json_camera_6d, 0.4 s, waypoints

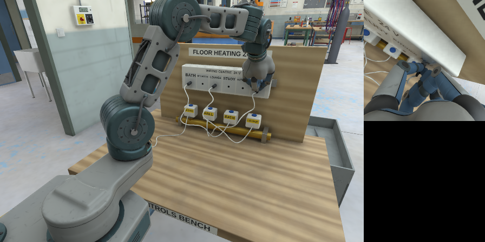R 306 -134 837, 33 53 78, 84 22 -50, 0, tips 0 -16 158, -22 0 96, 0 -1 157, 16 0 127. Base. Camera 516, -3 -89 -45
{"arm": {"position": [0.306, -0.134, 0.837], "rotation": [0.438, -0.821, 0.366, 0.836, 0.222, -0.501], "gripper": 0.000, "thumb": [0.000, -0.016, 0.158], "index": [-0.022, 0.000, 0.096], "middle": [0.000, -0.001, 0.157], "ring": [0.016, 0.000, 0.127]}, "base": [0.000, 0.000, 0.000]}

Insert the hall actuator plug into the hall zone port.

{"arm": {"position": [0.304, -0.133, 0.835], "rotation": [0.438, -0.820, 0.369, 0.837, 0.222, -0.500], "gripper": 0.000, "thumb": [0.000, -0.014, 0.157], "index": [-0.024, 0.000, 0.098], "middle": [0.000, -0.009, 0.153], "ring": [0.018, 0.000, 0.125]}, "base": [0.000, 0.000, 0.000]}
